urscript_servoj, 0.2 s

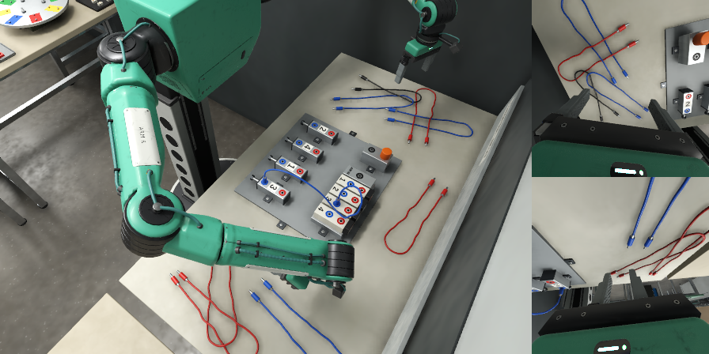R joints 84 39 -108 75 107 -102 25, 555 -321 103, -61 -10 -79, 17 -99 -1, 33. L joints 98 69 -104 102 -88 83 -170, 556 430 210, -1 0 -100, -39 -92 1, 110. Torso joints 738. Base. Camera 725 -598 956, -34 46 -82, 81 59 -1
servoj([1.4664, 0.6865, -1.8817, 1.3149, 1.8762, -1.7800, 0.4374]) # right
rq_move(180) # right
servoj([1.7075, 1.1956, -1.8116, 1.7833, -1.5426, 1.4490, -2.9587]) # left
rq_move(0) # left
set_torso([0.738])
set_base([0.000, 0.000, 0.0000])

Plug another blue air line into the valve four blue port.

servoj([1.3949, 0.6124, -1.8619, 0.9940, 1.9686, -1.8609, 0.4005]) # right
set_base([0.000, 0.000, 0.0001])
